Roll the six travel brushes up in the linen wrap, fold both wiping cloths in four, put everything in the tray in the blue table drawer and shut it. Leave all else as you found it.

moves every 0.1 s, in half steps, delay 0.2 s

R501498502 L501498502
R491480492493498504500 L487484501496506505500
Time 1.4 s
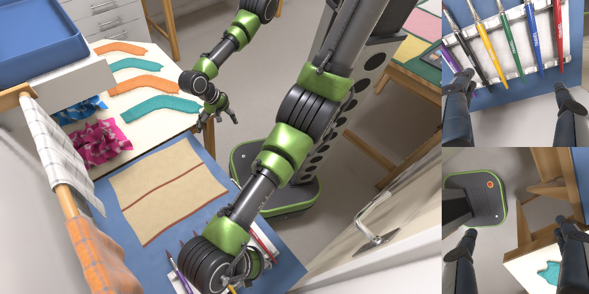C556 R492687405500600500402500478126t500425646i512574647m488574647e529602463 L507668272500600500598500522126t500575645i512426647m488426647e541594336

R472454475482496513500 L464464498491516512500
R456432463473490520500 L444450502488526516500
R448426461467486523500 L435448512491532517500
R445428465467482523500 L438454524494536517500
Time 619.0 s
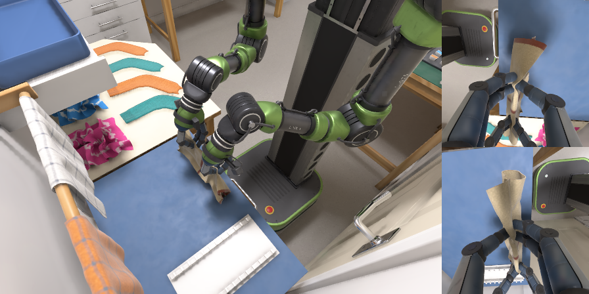C556 R475662366506599491580500559000t500487644i512502645m488501646e524634453 L492662341494599509419500441000t500508643i512494645m488493646e590634361

hold
hold
hold
hold
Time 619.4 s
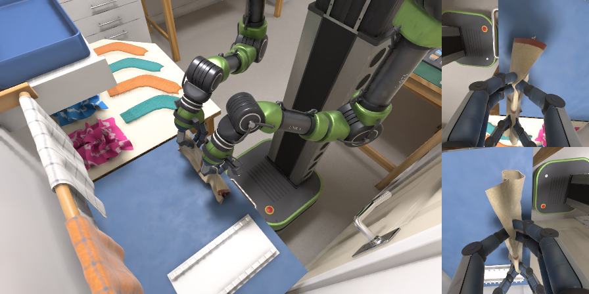C556 R475662366506599491580500559000t500487644i512502645m488501646e524634453 L492662341494599509419500441000t500508643i512494645m488493646e590634361

hold
hold
R503498502 L504498501
R505498503 L506498502
R508498506 L509498504
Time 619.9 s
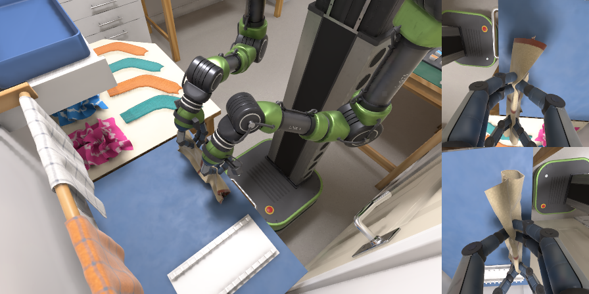C556 R475662366506599491580500559000t500487644i512502645m488501646e524634453 L492662341494599509419500441000t500508643i512494645m488493646e590634361

R510498510 L511498508
R514498512 L513498509
R514500512 L515500510
R515500510 L515500510
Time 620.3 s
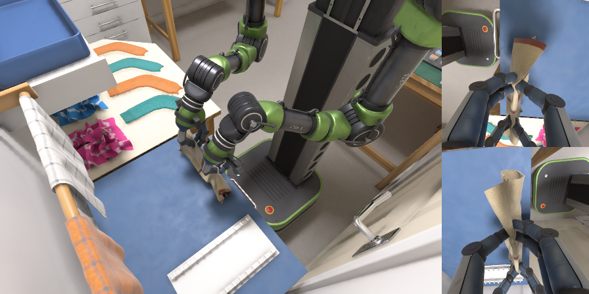C556 R476662366506599491580500559000t500487644i512502645m488501646e525634454 L493662342494599509419500441000t500508643i512494645m488493646e592634361

R513500509 L513500509
R513502509 L514500508
R511506508 L513504506
R507508505 L507508505
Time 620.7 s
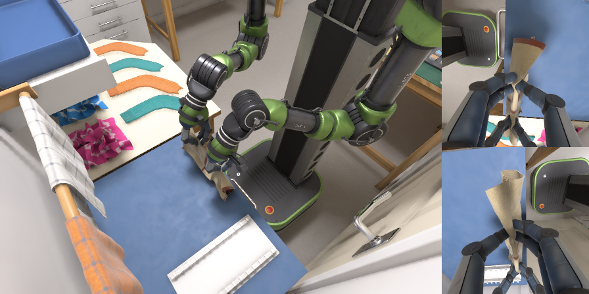C556 R479662368506599491580500560000t500487644i512502645m488501646e526634457 L495662344494599508419500441000t500508643i512494645m488493646e594634361

R502510501 L502512501
R497512498 L497512498
R492512497 L493512495
R491510496 L492510494
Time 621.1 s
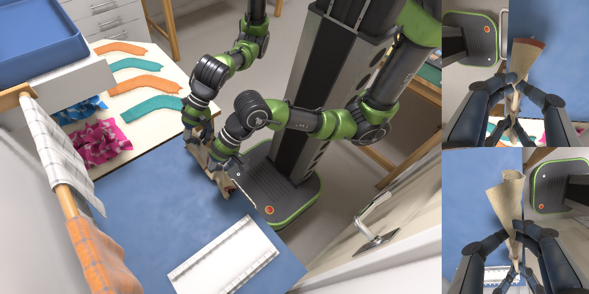C556 R480664369506599491580500559000t500487644i512502645m488501646e526634458 L497663345494599508419500441000t500508643i512494645m488493646e596634362

R492508494 L492510494
R492508494 L495508494
R492508494 L493508493
R491508496 L492508494
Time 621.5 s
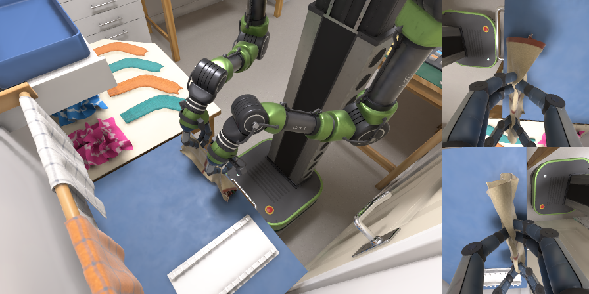C556 R478666368506599491580500559000t500487644i512502645m488501646e526634457 L495666343494599509419500441000t500508643i512494645m488493646e595634361

R492508494 L490508493
R492508494 L490508493
R490508493 L490506493
R490508493 L492506494
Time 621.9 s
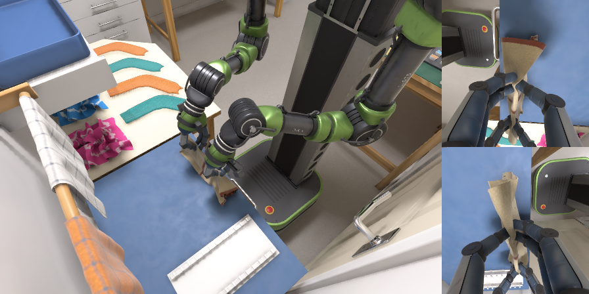C556 R476668366506599492580500559000t500487644i512502645m488501646e525634456 L493668342494599509419500441000t500508643i512494645m488494646e593634361

R490508493 L492508494
R490506493 L490508493
R489506495 L490506493
R489506495 L490506493
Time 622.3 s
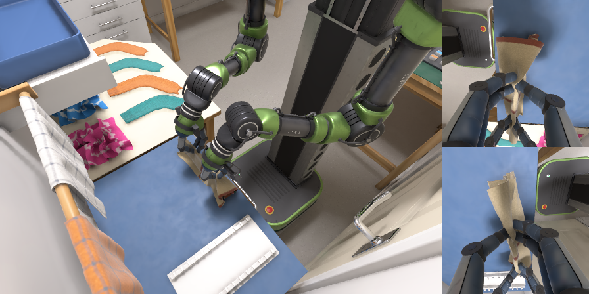C556 R474669365506599491580500559000t500487644i512502645m488501646e525634454 L491669341494599509419500441000t500508643i512494645m488494646e591634361

R489508495 L490506493
R490506493 L490506493
R492506494 L492508494
R492508494 L492508494
